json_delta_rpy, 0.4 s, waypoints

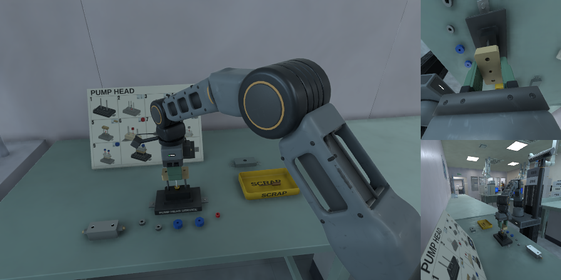R 484 336 123, 0 0 -100, 100 5 0, 36. Base. Camera -86 253 544, 87 -3 -49, -5 -100 -2

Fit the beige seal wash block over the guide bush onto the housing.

{"arm": {"position": {"x": 0.1, "y": 0.1, "z": -41.4}, "rotation": {"roll": 0.1, "pitch": 0.0, "yaw": 0.0}, "grip": 0.00}}
